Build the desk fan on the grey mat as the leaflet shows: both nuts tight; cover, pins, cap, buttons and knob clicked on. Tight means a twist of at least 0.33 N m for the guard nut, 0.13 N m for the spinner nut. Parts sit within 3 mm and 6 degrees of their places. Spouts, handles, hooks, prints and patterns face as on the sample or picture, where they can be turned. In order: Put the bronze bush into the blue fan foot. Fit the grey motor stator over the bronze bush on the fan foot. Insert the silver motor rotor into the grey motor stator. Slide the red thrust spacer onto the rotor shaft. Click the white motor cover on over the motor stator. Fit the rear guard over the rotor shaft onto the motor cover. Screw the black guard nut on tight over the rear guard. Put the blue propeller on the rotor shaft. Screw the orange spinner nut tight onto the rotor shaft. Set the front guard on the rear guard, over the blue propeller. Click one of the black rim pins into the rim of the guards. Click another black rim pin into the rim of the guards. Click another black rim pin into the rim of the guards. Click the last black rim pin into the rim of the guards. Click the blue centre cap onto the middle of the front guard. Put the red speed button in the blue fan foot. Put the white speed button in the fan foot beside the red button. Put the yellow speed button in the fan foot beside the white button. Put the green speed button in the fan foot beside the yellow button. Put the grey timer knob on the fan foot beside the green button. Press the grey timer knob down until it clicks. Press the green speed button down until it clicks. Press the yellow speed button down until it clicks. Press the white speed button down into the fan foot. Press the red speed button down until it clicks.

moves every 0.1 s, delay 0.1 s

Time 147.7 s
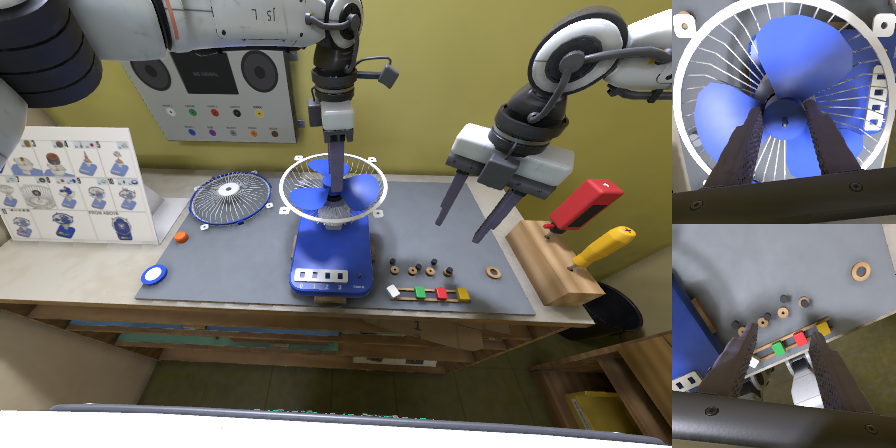C550 R554583316500600500580500440051e612505269 L497582349501600499510499401056e441508299

R500500500500500500460
hold
hold
hold
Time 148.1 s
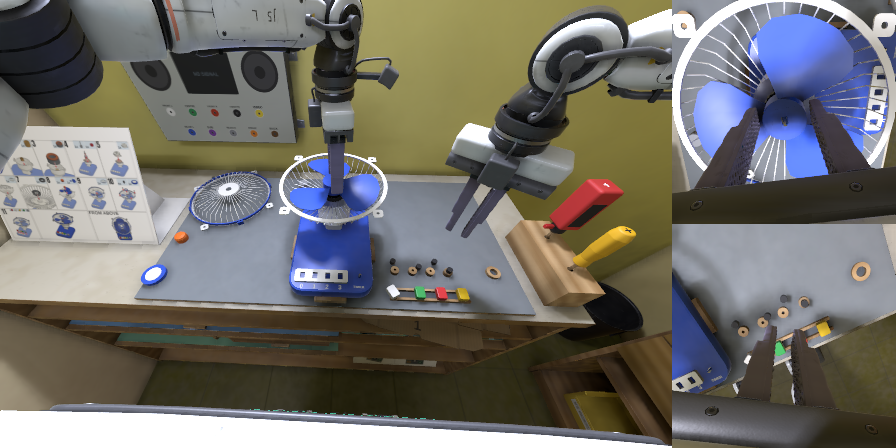C550 R554583316500600500580500440015e612505269 L497582349501600499510499401055e441508299

hold
hold
R500499500 L500500500
R498495500500499500500 L500495500
R495490500501498499500 L499488499500499500500
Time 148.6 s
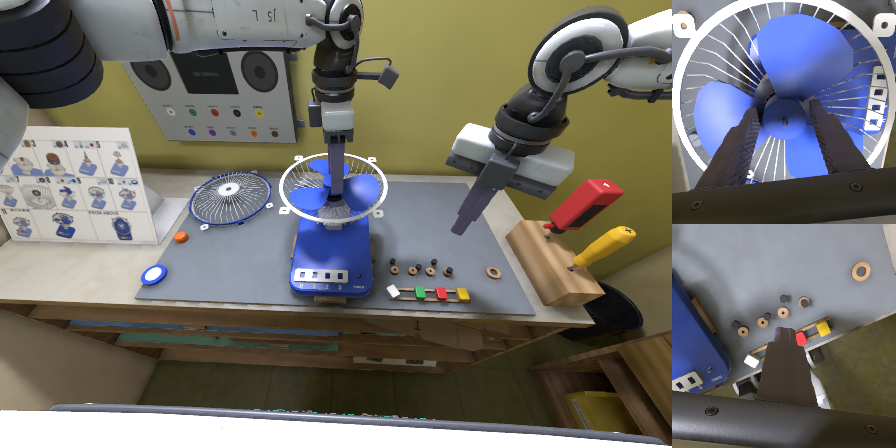C550 R554583316500600500580500440000e612505268 L497581348501600499510499401055e441508299

R488486500503494498500 L491479499e494486494
R482485500505490496500 L480475498500497500500
R479486500507488495500 L467483497500492500500
R479488501508486496500 L458495496500488500500
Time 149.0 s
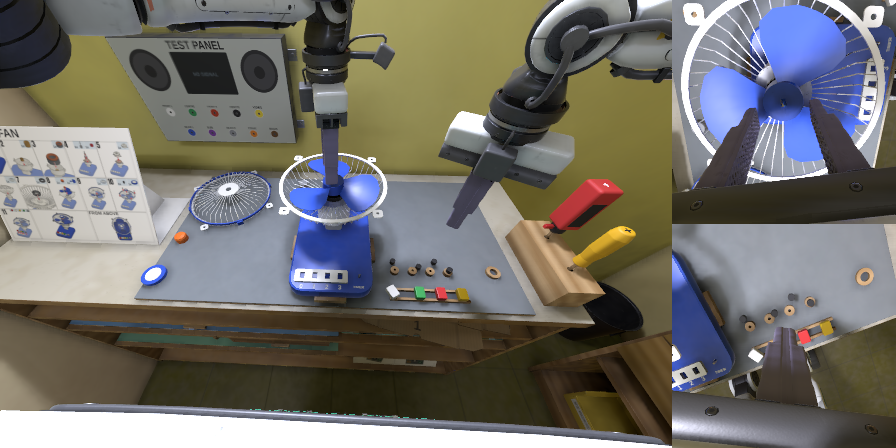C550 R548577316504600506586500450000e606500270 L491573348501600500515499401055e434502296

R479489501509485496500e488487501 L456502496500485500500
R479491501509486497500e487486500 L458505496500483500500
R478491501509486497500e488489501 L460507497500483500500
R477491501509486498500e489491502 L460508497499483501500
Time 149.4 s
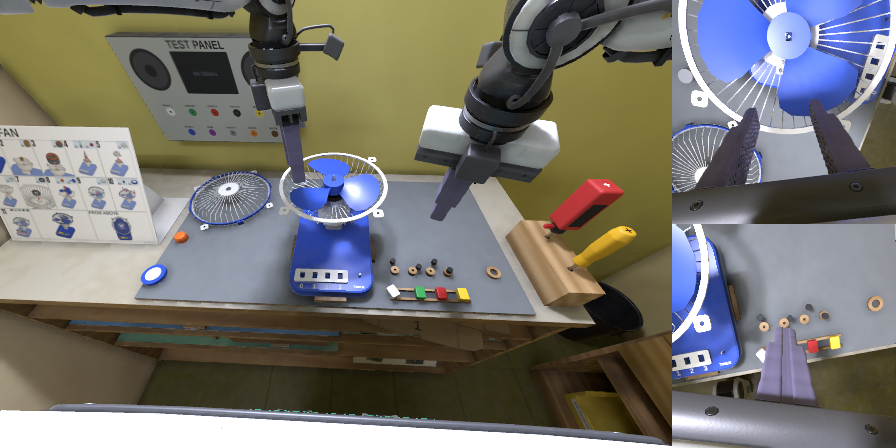C550 R539572316507597521595500470000e601495271 L472574346501600500538500407055e417499292

R477492501509486498500 L461509496499482501500
R477492501510486499500 L461509496500482500500
R476493501510486500500 L461510496500483500500e470507489
R475493502509486500500 L461511497500483500500e471510490
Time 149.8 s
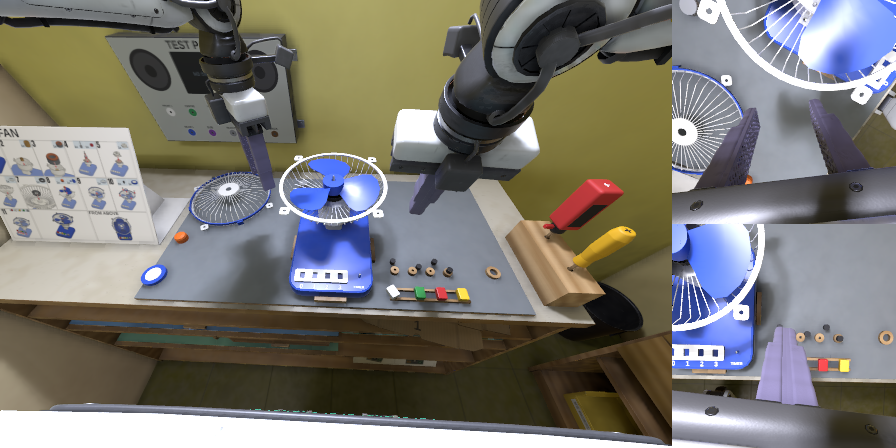C550 R528569317503593537600500491000e597491271 L454578344501600500561500421055e404500287

R475494502509486500500 L462511497500483500500e472511490
R475494502510486501500 L461512496499483501500e473514490
R475495502510486501500 L462513496499483501500e475514489
R474496502509486501500 L462513497500483500500e475515487
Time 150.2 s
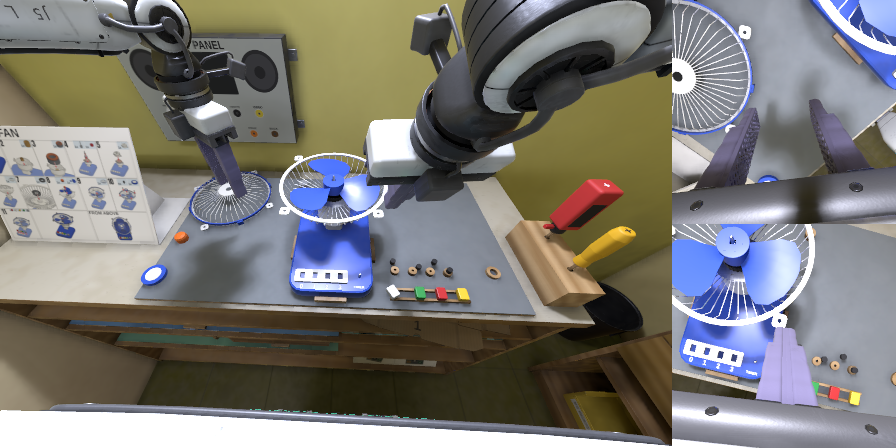C550 R517566317493586550599500513000e593489272 L437583343501600500580499440055e392506282

R473498503508487502500 L462513497500483500500e476517487
R473501503507489503500 L462514496500483501500e479515487
R479507506505493502500 L463515496500483501500e479518487
R486512508503496501500 L463516497500482501500
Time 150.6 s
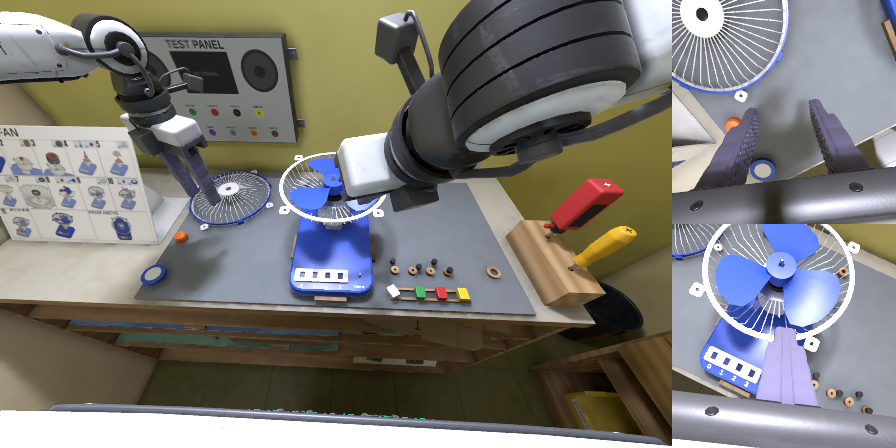C550 R506566319481580557595500531000e589490276 L420589341501600500593500463055e381514275

R492511508 L462518497500482500500
R497508506 L463519497500484500500
L466521497500487500500e487517489
R500501501 L469523497500490501500e489518491
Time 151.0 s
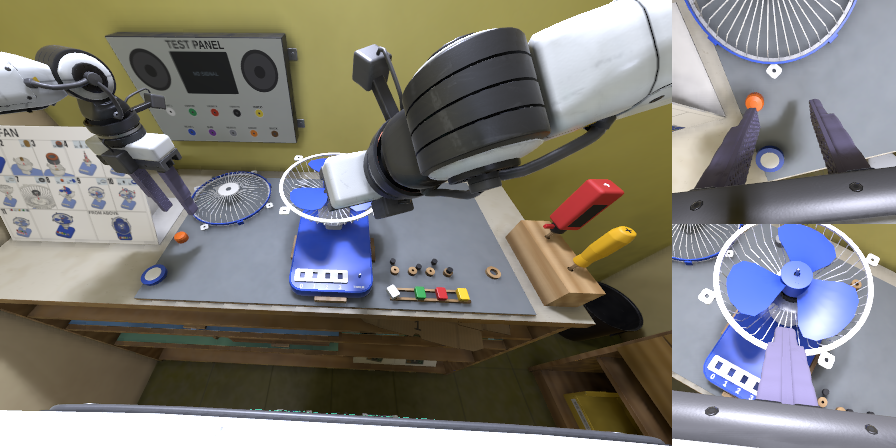C550 R503570322480579558594500533000e587492278 L404597339501600500599499488055e375521270

L477524498500494501500
L487522499500497500500
L495516499
L499509500
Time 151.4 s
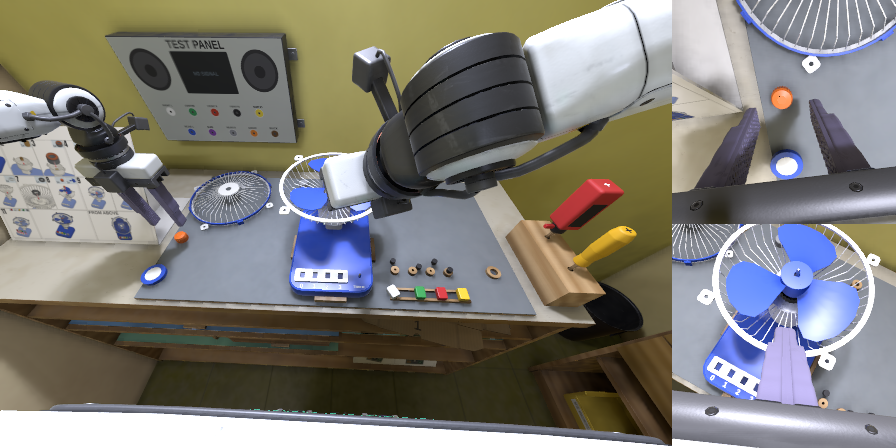C550 R502570322480579558594500533000e587492278 L395607338501600500600499497055e373525268

L501504500
hold
hold
L500500500
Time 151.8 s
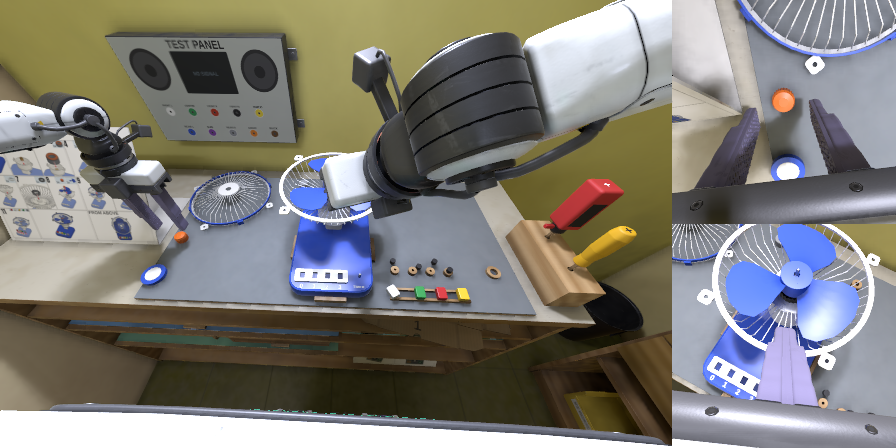C550 R503570322480579558594500533000e587492278 L395609338500600500600500496055e373525269

L500501500500500500494
L500504500
L500509501
L500516501500500501500
L500520501
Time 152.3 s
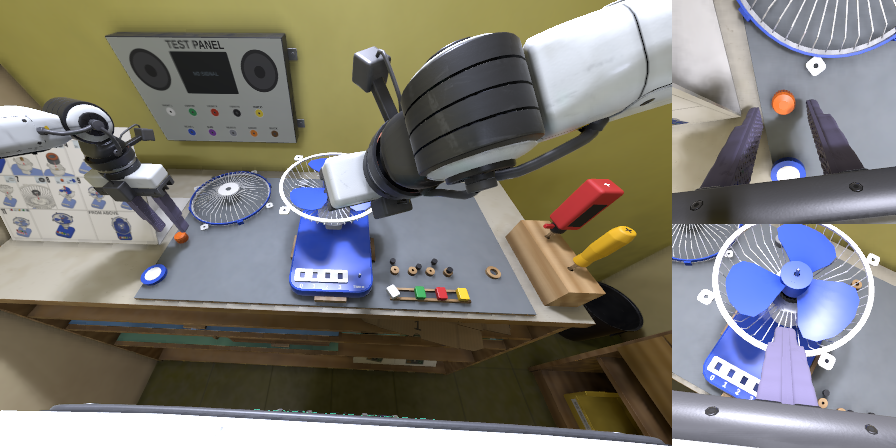C550 R503570322480579558595500533000e587492278 L395613339500600500600500496049e373527270

L500519501
L499516500
L499511500
L500506500
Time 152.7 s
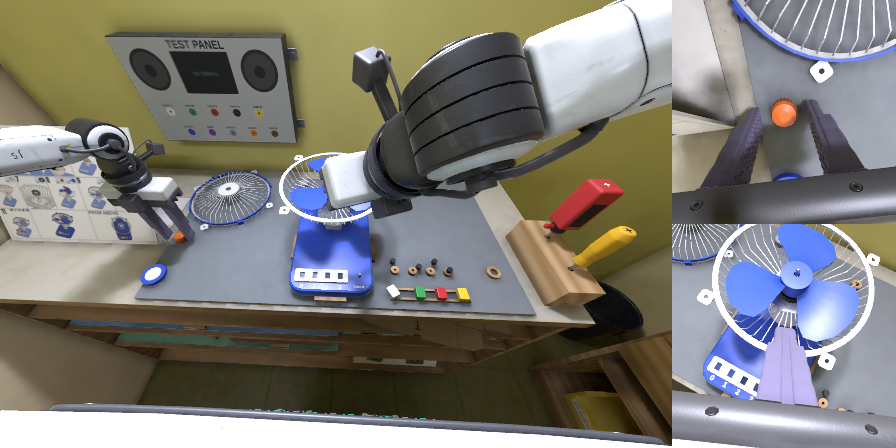C550 R503570322480579558595500533000e587492278 L395620339500600500600500496049e374529271

hold
L500501500
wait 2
L500500500500500500460
L500500500500500500460
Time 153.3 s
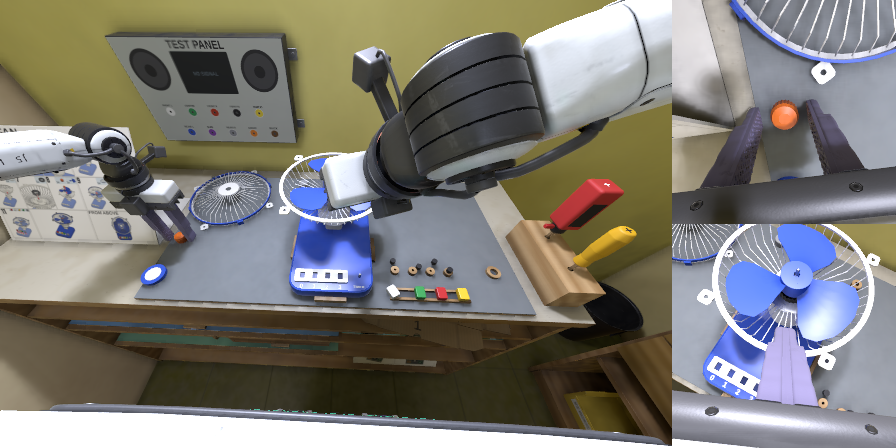C550 R503570322480579558594500533000e587492278 L395621339500600500600500496049e374529271

L500500500500500500460
L500500500500500500461
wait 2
R500501500 L500499500
R499505504 L500494500
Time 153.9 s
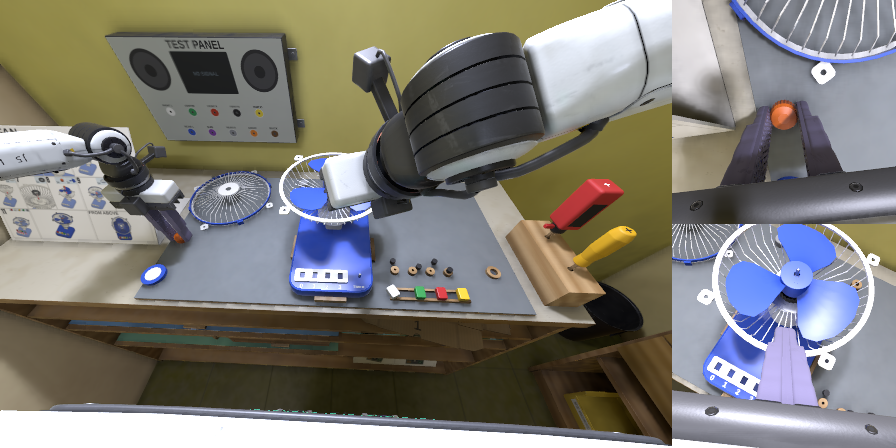C550 R503570322480579558595500533000e587492278 L395621339499600500600500496028e374529271

R497511508 L501486500
R495519514 L506475501500496500500
R494525518e488512514 L511467503500492500500
R495524517e489511513 L514468503500487500500
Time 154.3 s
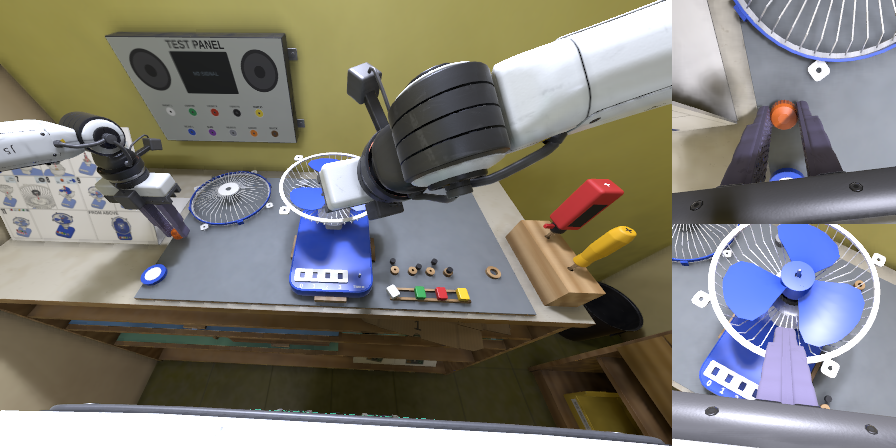C550 R501576327480579558595500533000e583496283 L397612339500600500600500501028e374526270

R495520515 L516474503500484500500
R496514511 L517478503499483500500
R498508506 L517481503499482500500
R500503503 L518482503500482500500e508488506
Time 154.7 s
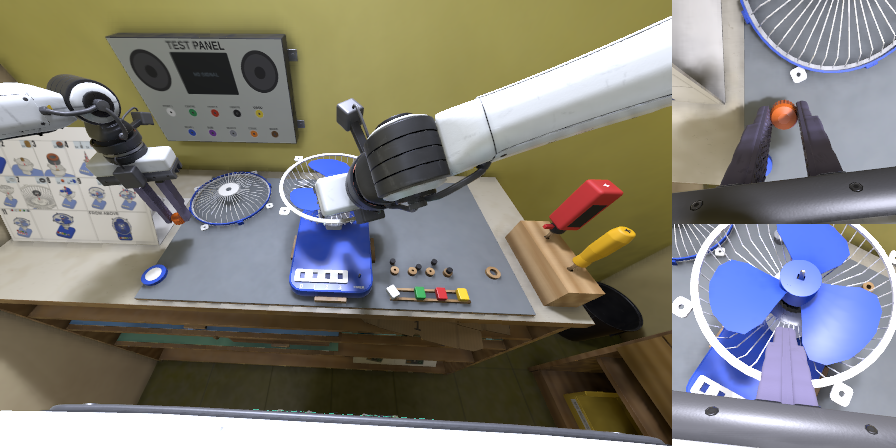C550 R499585332480579558595500533000e581500287 L404601341499600500597501525028e376522272

L519482503500483499500e509487506
L519483503500482500500
R500500500 L520484503500482500500
L522485503500483500500
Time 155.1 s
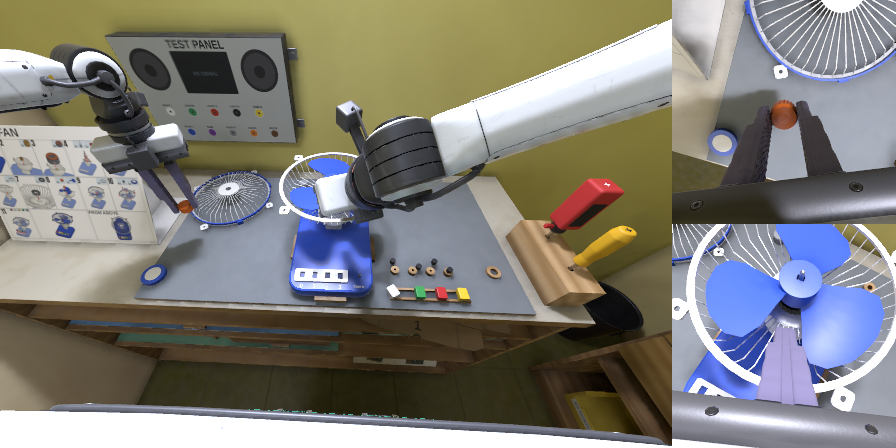C550 R499585333480579558594500533000e581500287 L412593342499600500586500551028e380516275

L521486502500483500500
L521486502500482500500
L523487502500482499500
L523488503500482499500
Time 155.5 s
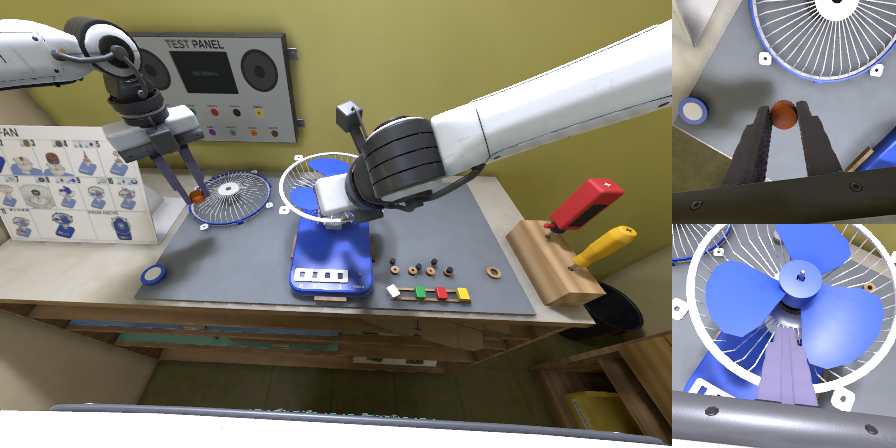C550 R499585333480579558595500533000e581500287 L422587343500600500569500572028e385512279

L523488503500482500500
L523489502500483500500
L524489502500483500500
L524490502500482500500
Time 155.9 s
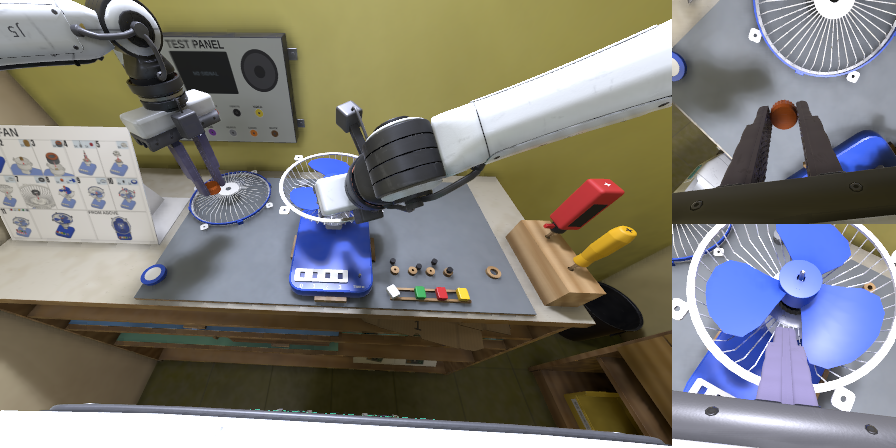C550 R499585333480579558595500533000e581500287 L432582344500600500548500588028e391509283

L524490502500482500500
L524491502500482500500
L524491502500482500500
L524491501500483499500e517489506
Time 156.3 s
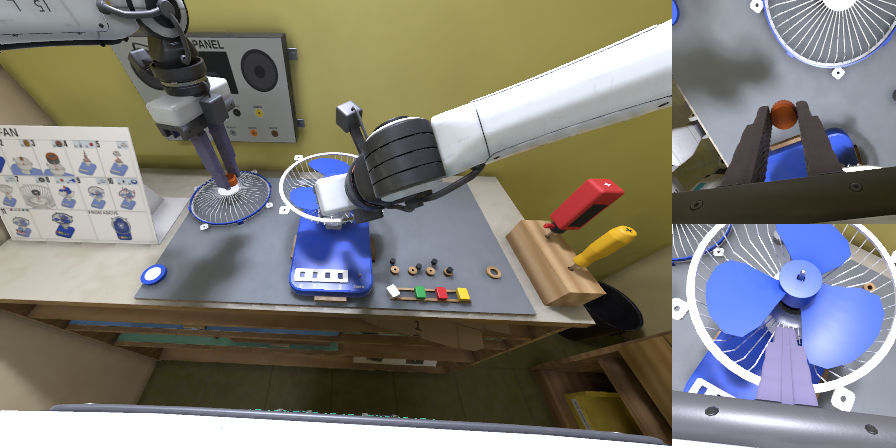C550 R499585333480579558595500533000e581500287 L443577345499600500521500598028e399505286

L526491501500483499500
L532490502500484500500
L539489503500486500500
L545489503501491500500
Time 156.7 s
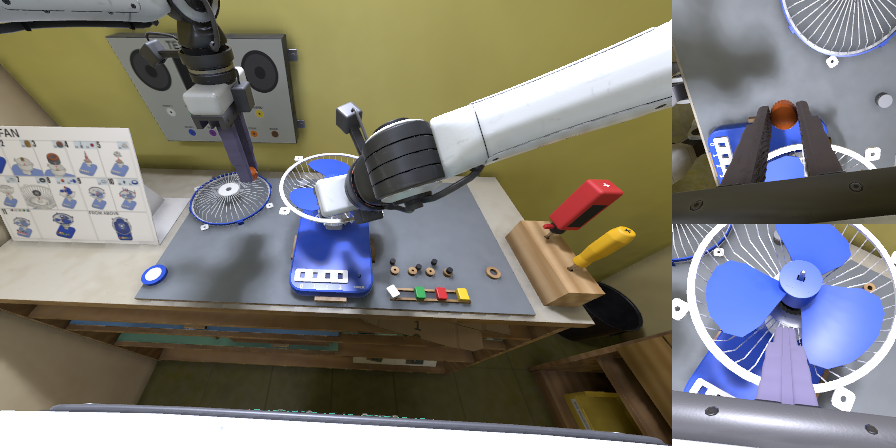C550 R499585333480579558595500533000e581501287 L456573346500600500496500600028e410501290

L548490502
L549490502
L549492503
L547495503
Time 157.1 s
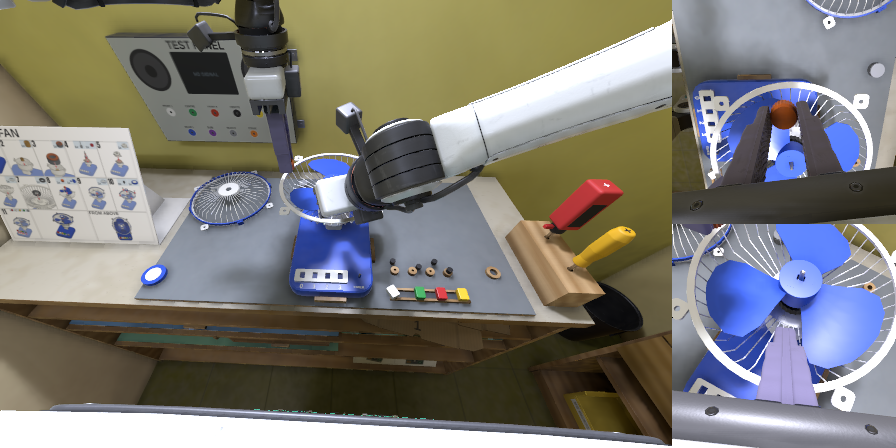C550 R499585333480579558595500533000e580501287 L478569347500600500491500600028e427500294

L543499502
L533505501
L522510501
L510511501
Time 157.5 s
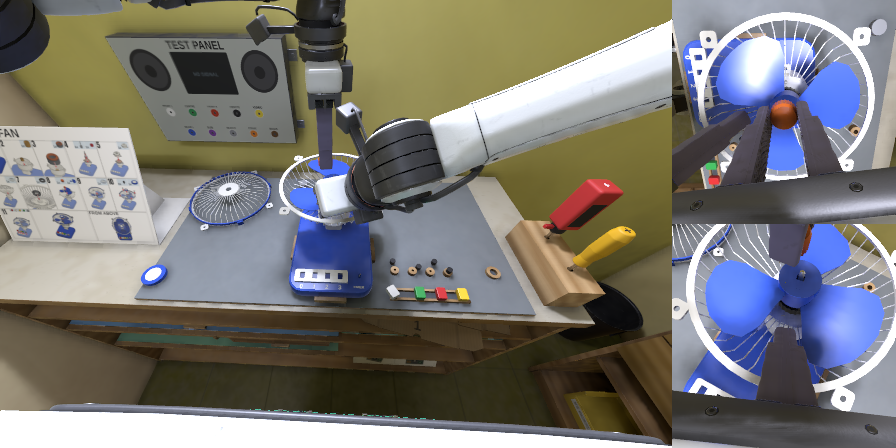C550 R499585333480579558595500533000e580501287 L494569348500600500491500600028e440503297

L502509500
L500505500
hold
hold
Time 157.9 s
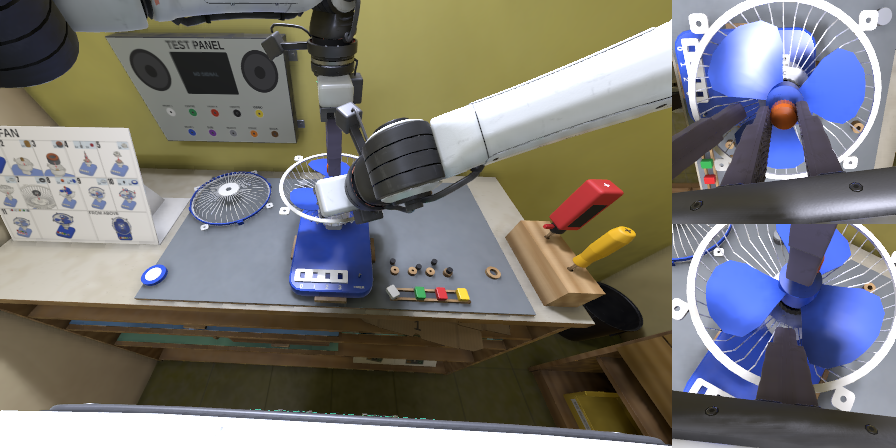C550 R499585333480579558594500533000e581501287 L496573348500600501491499600028e441504297

L499504501499500500500
L499508501
R500500500 L500510500
L500510500
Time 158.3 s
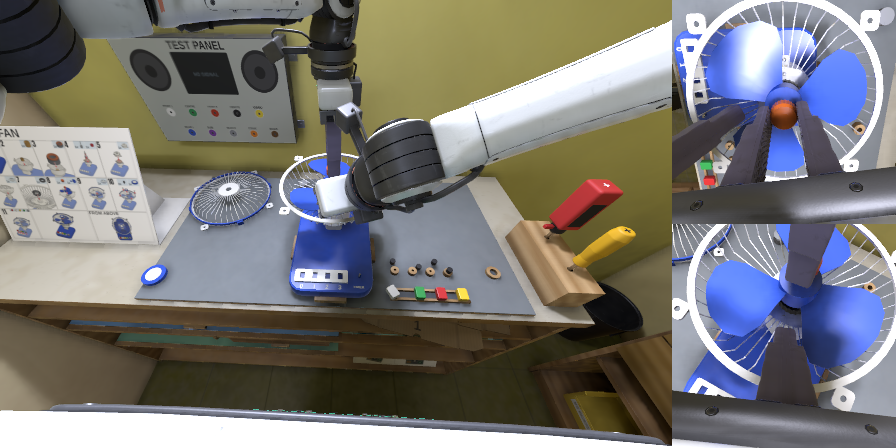C550 R499585333480579558594500533000e581501287 L496575348500600500491500600028e441505298

L500509500
L500506501
L499503500
hold
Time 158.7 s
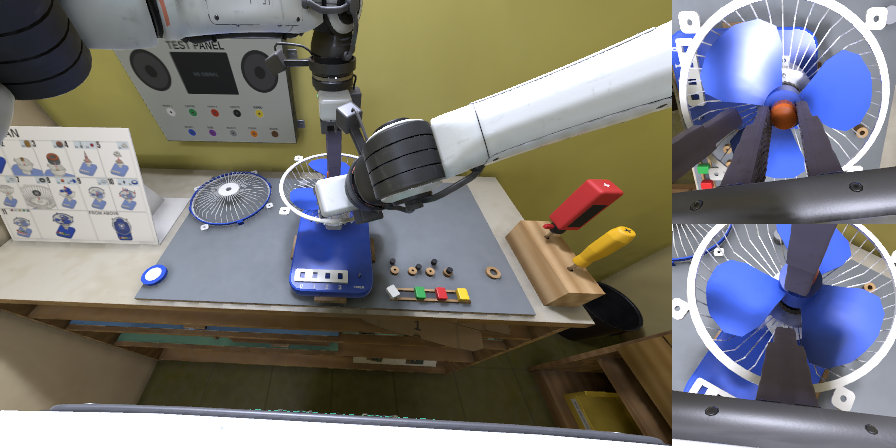C550 R499585333480579558595500533000e581501287 L496578348500600500491500600028e440506298

hold
L500503500500515501500
L500503500500531501500
L500503500500542500500
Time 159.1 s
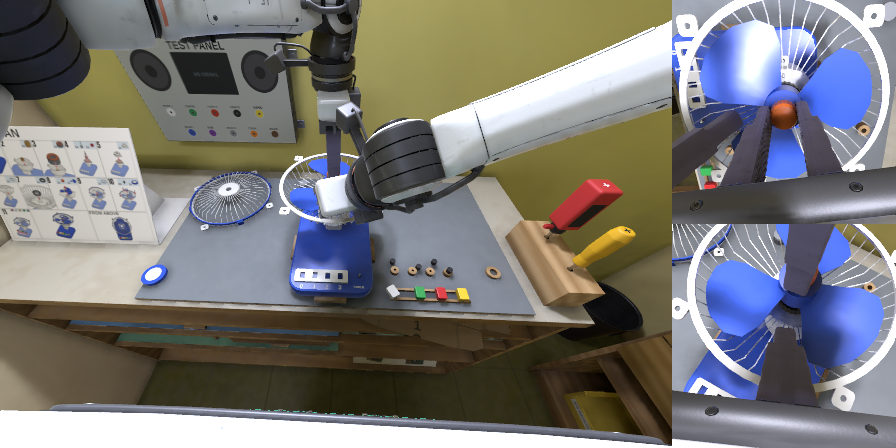C550 R499585333480579558595500533000e581501287 L496578348500600500506500600028e440507299

L499503501500548500500
L500503500500550500500
L500503500500551500500
L500503500500552500500e500504502
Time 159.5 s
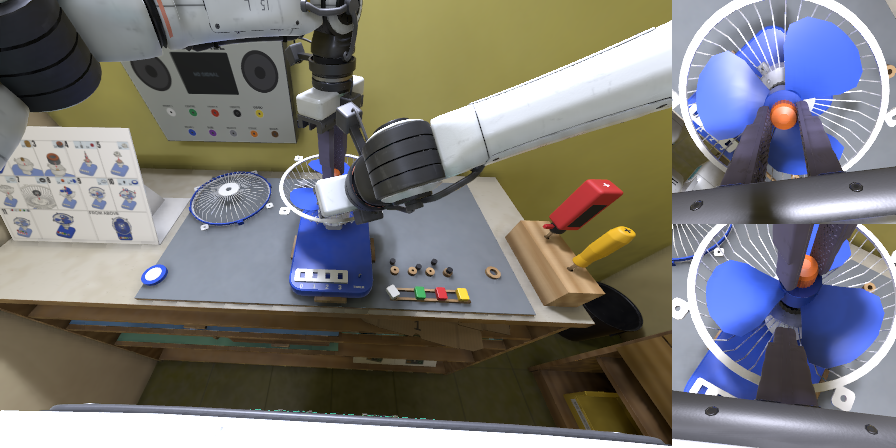C550 R499585333480579558594500533000e581501287 L496578348500600500570500571028e439510300

L500503500500551500500
L500503500500551500500
L500503500499551500500
L500503500499551500500
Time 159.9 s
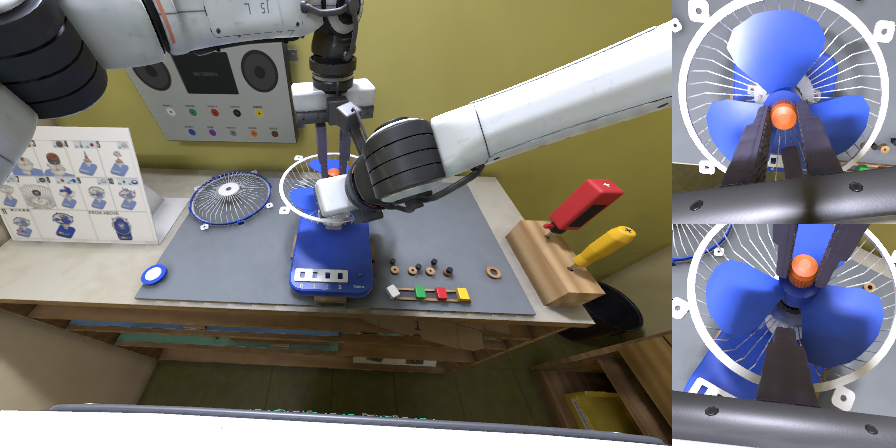C550 R499585333480579558594500533000e581500287 L496577348500600500600500502028e438512301

L500502500500552500500
L500502500500552499500
L500502500499551500500
L500502500499551500500
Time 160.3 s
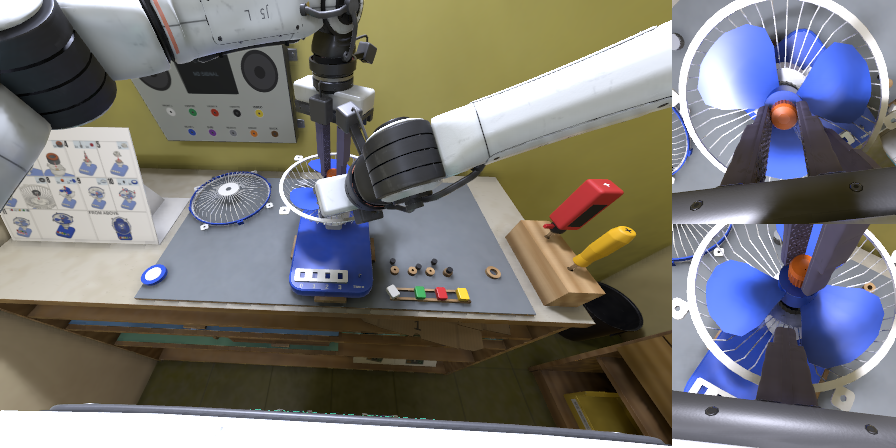C550 R499585333480579558594500533000e581500287 L496577349500600500572500431028e438514301

L500502500499551500500
L500502500500551500500
L500502499500551500500
L500502499499552500500
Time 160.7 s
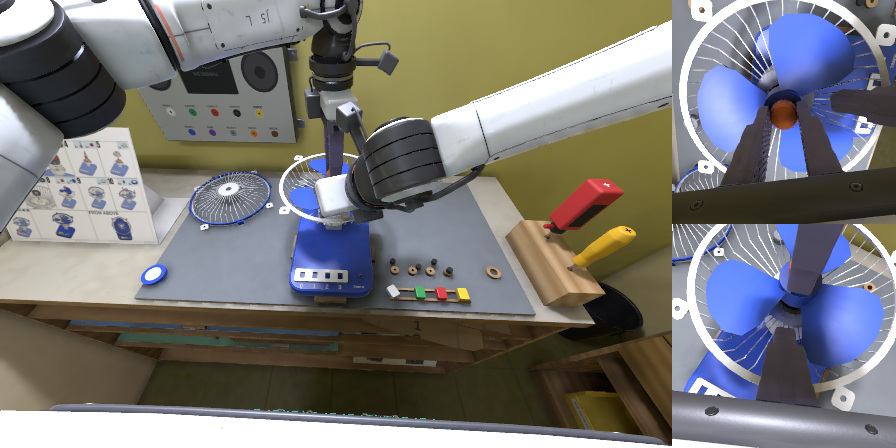C550 R499585333480579558594500533000e581500287 L496577349500600500504500400028e437516302

L500502500499552500500
L500502500499551500500e500502500
L499502500499551500500
L500502499500551500500
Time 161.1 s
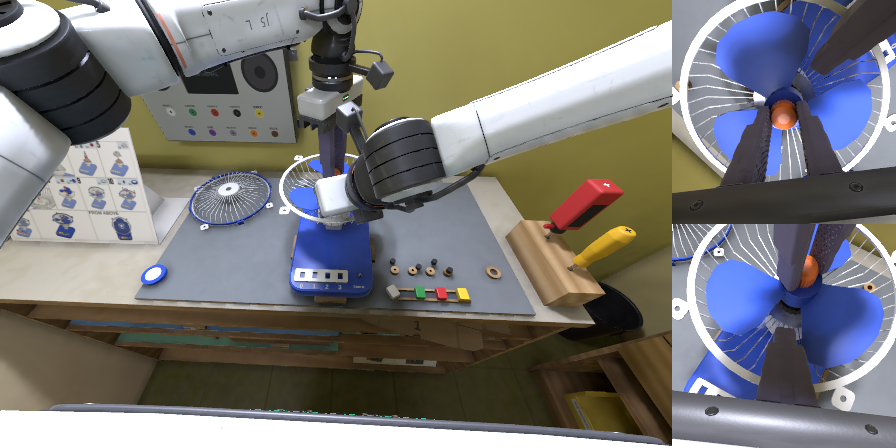C550 R499585333480579558595500533000e581501287 L496578349500600500433500426028e437518302

L500502499500551500500
L499502500500551501500
L499502500499551501500
L499502500499551500500
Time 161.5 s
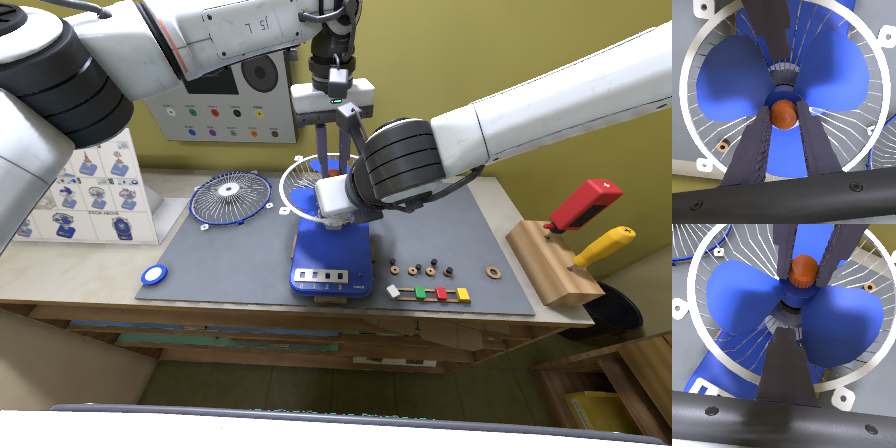C550 R499585333480579558595500533000e581501287 L496578349500600500400500494028e437519303

L500502500500550500500
L500502500500543501500
L500502500500533501500
L499502500500519500500
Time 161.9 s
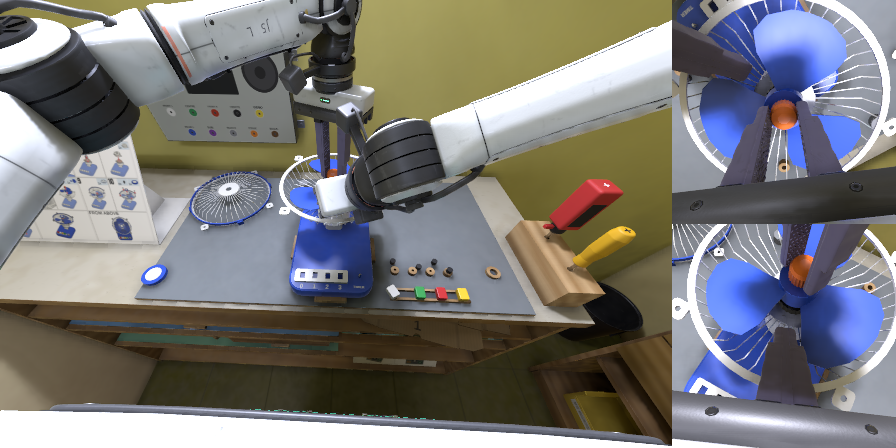C550 R499585333480579558594500533000e581501287 L496578349500600500419500558028e437521303

hold
hold
L500502500
L500502500500500501512
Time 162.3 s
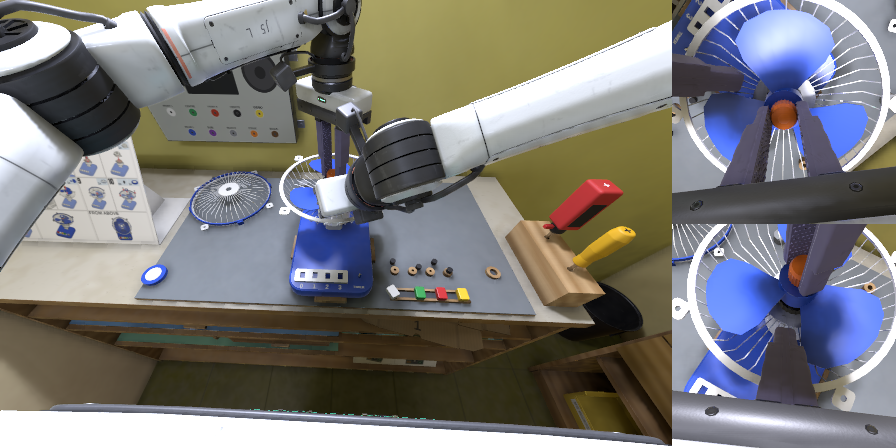C550 R499585333480579558594500533000e581501287 L496578348500600500425500567028e437521303

hold
hold
hold
hold
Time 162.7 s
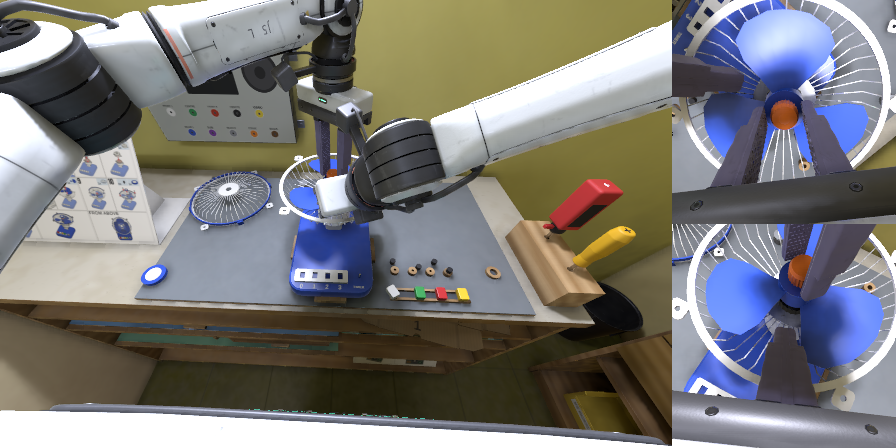C550 R499585333480579558594500533000e581501287 L496578348500600500425500567040e437521303

L500499500
L500498500500497500500
L500498500500485500500
L500499500500470500500
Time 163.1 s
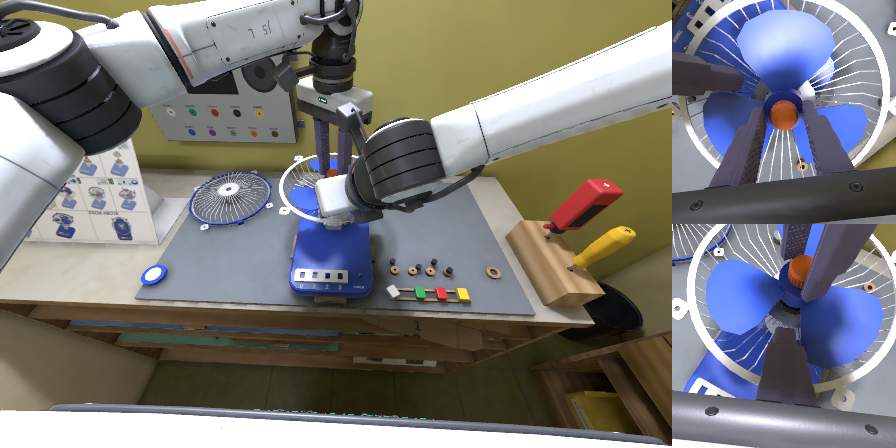C550 R499585333480579558594500533000e581501287 L496578348500600500419500559040e437521303

L500500500500458500500
L500500500500452500500e500496499
L500500500500449500500
L500500500500448500500
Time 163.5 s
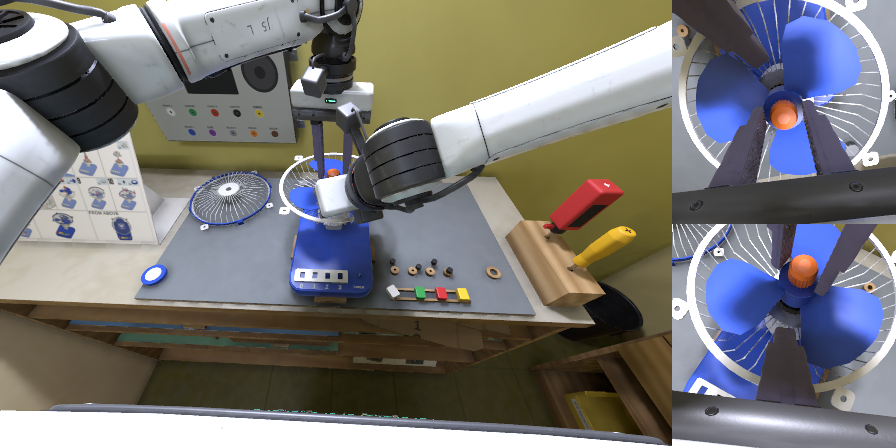C550 R499585333480579558594500533000e581501287 L496578348500600500400500493040e437519303

L500500500500448500500
L500500500500449500500
L500500500500449500500e500494498
L500500500500448500500
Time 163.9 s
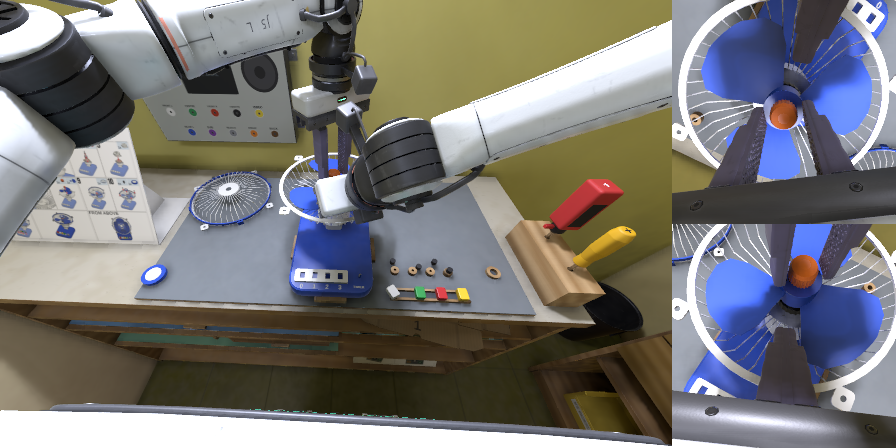C550 R499585333480579558594500533000e581500287 L496578348500600500435499424040e437517302

L500500500500448500500
L501500500500449500500
L500500500500449500500
L500500500500448500500
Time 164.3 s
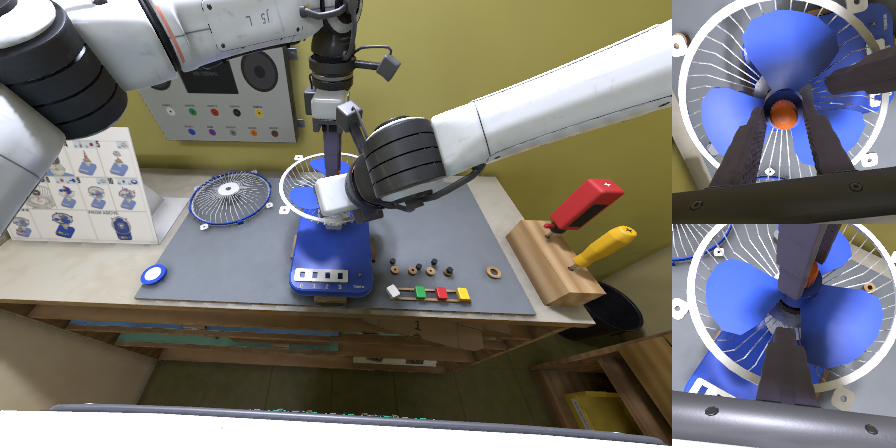C550 R499585333480579558595500533000e581500287 L496577348500600499508499400040e438516302

L500500500500448500500
L500500500500448501500
L500500500500448501500
L500500500501449500500e500492498
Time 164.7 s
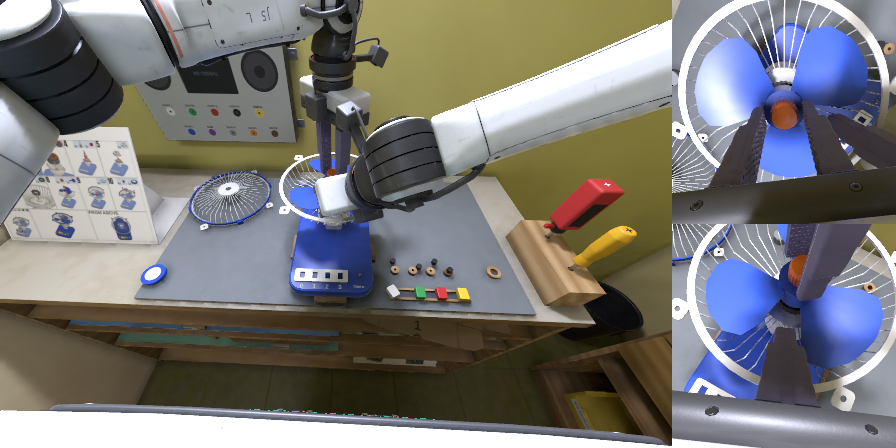C550 R499585333480579558595500533000e581500287 L496577348500600499577500437040e438514301

L500500500501449500500
L500500500500448500500
L500500500500448500500
L500500500500449500500
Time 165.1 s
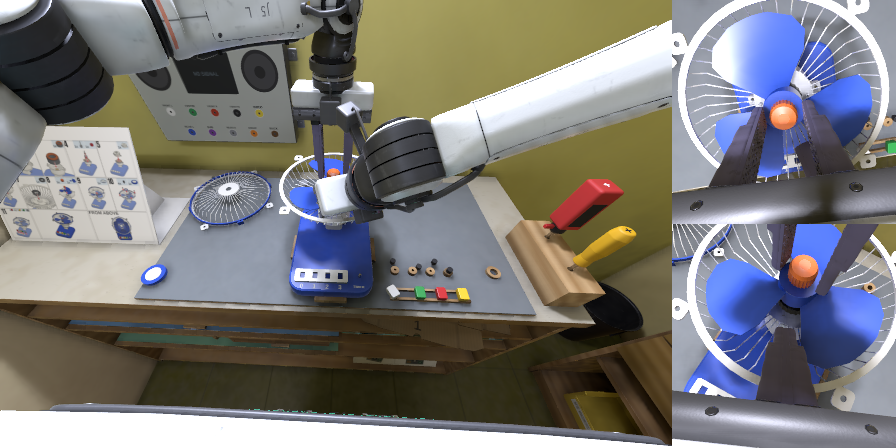C550 R499585333480579558595500533000e581500287 L496578348500600500599500510040e438511300

L500500500500449500500
L500500500500448500500
L500500500500448500500
L500500499500448500500e503490496
